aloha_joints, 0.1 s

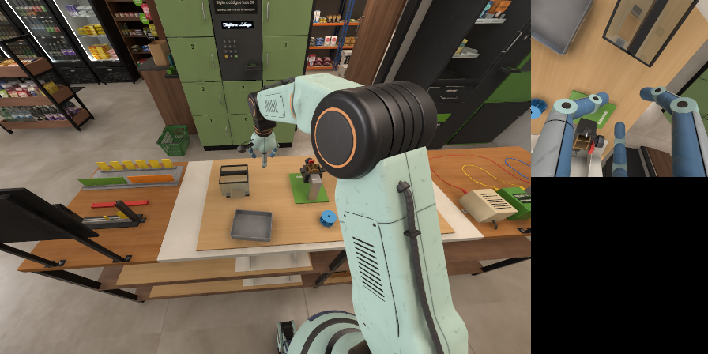R joints -18 31 79 -6 56 20, 582 177 1077, 17 0 -99, 99 1 17, 56, tips 0 -26 147, 36 21 147, -35 21 147. Torso joints 308. Base. Head -4 48. Camera 48 205 1559, 67 -4 -74, -7 -100 0
[-0.319, 0.542, 1.373, -0.098, 0.978, 0.357, 0.40, 0.000, -0.026, 0.147, 0.036, 0.021, 0.147, -0.035, 0.021, 0.147, 0.308, 0.000, 0.000, 0.000, -0.067, 0.833]

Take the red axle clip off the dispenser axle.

[-0.220, 0.461, 1.534, -0.106, 0.816, 0.272, 0.40, 0.000, -0.026, 0.147, 0.036, 0.021, 0.146, -0.035, 0.021, 0.147, 0.308, 0.000, 0.000, 0.000, -0.068, 0.833]
